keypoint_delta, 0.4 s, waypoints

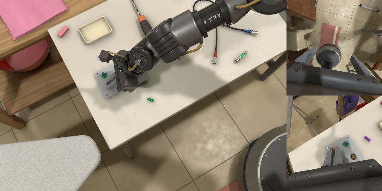R -122 816 300, -56 82 -9, -16 0 99, 7. L 300 724 -232, 0 100 0, -49 0 87, 110. Camera 1671, -2 95 30, 100 2 0

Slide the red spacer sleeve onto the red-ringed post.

R499469500501502508503502494 L500500500
